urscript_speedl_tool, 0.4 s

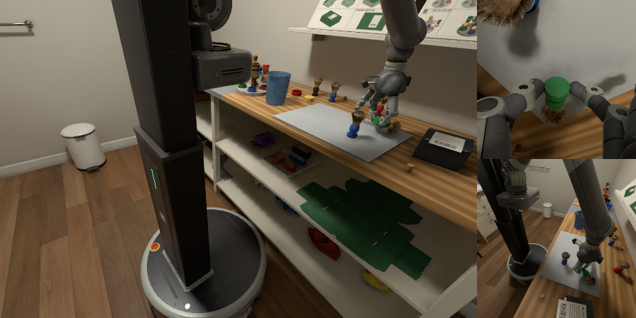R 544 311 781, 9 100 1, 1 -1 100, 33, tips 0 -29 176, 30 115 166, 0 28 178, -30 117 163. Base. Camera 1226, 2 55 84, 100 -3 0

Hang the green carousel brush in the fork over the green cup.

speedl(in_tool([-0.045, 0.002, -0.133, 0.00, 0.00, 0.00]), a=5)
rq_move(225)
set_thumb([0.000, 0.000, 0.000])
set_index([0.000, 0.000, 0.000])
set_middle([0.000, 0.000, 0.000])
set_ring([0.000, 0.000, 0.000])
set_base([0.000, 0.000, 0.000])
